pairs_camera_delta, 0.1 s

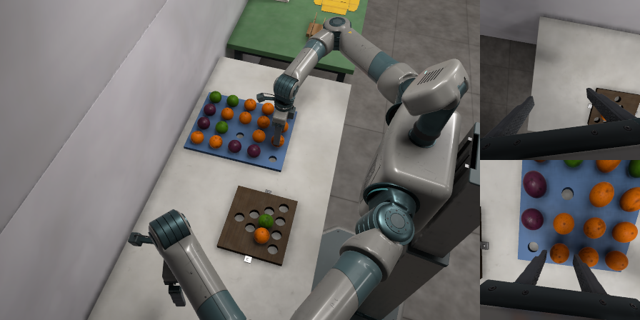R 152 -98 1563, -2 58 81, 29 -78 56, 64. L -148 296 1022, -2 58 81, -2 -81 58, 128. Camera 2079, 2 -58 -81

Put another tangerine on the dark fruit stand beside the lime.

R: position x=-1 y=+19 z=+25 rotation rx=-0.1 ry=-0.5 rz=+0.4 grip=-3 | L: position x=+0 y=+0 z=+0
